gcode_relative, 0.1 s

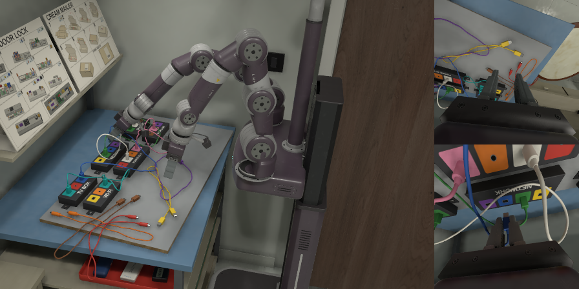R 655 -48 112, 63 -6 -78, 9 100 0, 15. L 331 262 203, 24 2 -97, -10 100 0, 36. Base. Camera -19 1512 1074, 14 -85 -51, -98 -19 6

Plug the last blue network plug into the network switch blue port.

T1 G91 G1 X-0.2 Y0.1 Z-7.1 A-0.2 B-1.1 C-0.5 S5.0
